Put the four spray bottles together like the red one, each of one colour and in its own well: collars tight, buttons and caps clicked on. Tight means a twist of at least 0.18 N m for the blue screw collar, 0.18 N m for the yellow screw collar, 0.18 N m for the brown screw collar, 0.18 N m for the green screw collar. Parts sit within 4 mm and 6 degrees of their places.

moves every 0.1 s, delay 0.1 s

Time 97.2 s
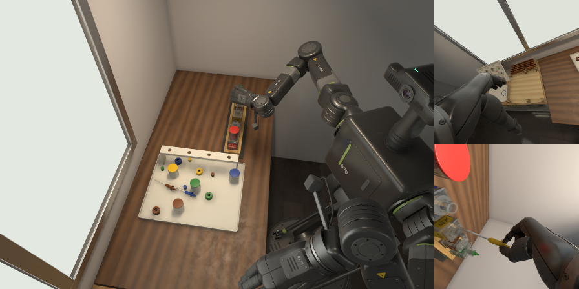C553 R518732503509544589401494513000t517537624i517558625m507545562r490543556l478541551e590684509 L520650285500600500596500529096t515512623i521394624m504394625r487393622l472396602e586657257

R501505499
R500498499
R500498500
hold
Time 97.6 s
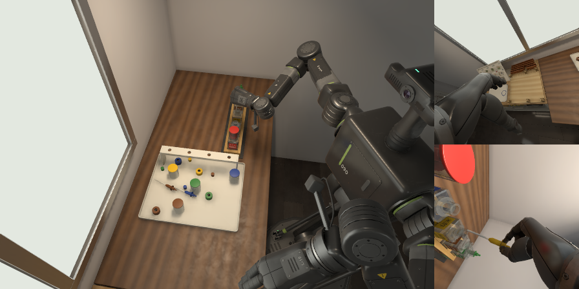C553 R518732503509544589401494513000t517537624i517558625m507545562r490543556l478541551e590684509 L521650284500600500596500529096t515512623i521394624m504394625r487393622l472396602e586657257

hold
hold
hold
R500498499
R500496499
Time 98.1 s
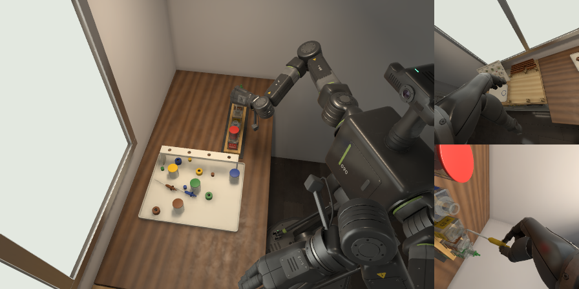C553 R518733503509544589401494513000t517537624i517558625m507545562r490543556l478541551e590684509 L520650284500600500596500529096t515512623i521394624m504394625r487393622l472396602e586657257

R500493499
R500492499t501517494
R500492499
R500494499
